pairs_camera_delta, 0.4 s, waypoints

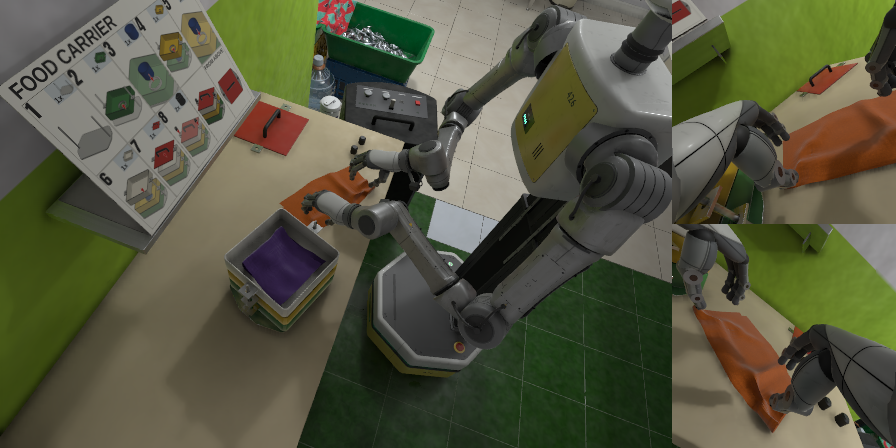R 84 -138 1224, -39 41 82, -87 -46 -18, 48, tips 13 19 134, 25 83 136, 7 83 135, -11 83 131. L -43 -31 1132, -35 30 89, 73 69 5, 48, tips 13 -19 134, 25 -83 135, 6 -83 135, -11 -84 132. Base. Camera 1817, 14 -54 -83

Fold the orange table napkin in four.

R: position x=-33 y=-12 z=-3 rotation rx=+1.6 ry=-8.7 rz=-24.1 grip=+1 thumb thumb_x=+0 thumb_y=+0 thumb_z=+0 index index_x=+0 index_y=+0 index_z=+0 middle middle_x=+0 middle_y=+0 middle_z=+0 ring ring_x=+0 ring_y=+0 ring_z=+0 | L: position x=+15 y=-12 z=+7 rotation rx=+4.6 ry=-6.2 rz=-19.3 grip=+1 thumb thumb_x=+0 thumb_y=+0 thumb_z=+0 middle middle_x=+0 middle_y=+0 middle_z=+0 ring ring_x=+0 ring_y=+0 ring_z=+0 | base forward=+0 left=+0 turn_left=+0.0
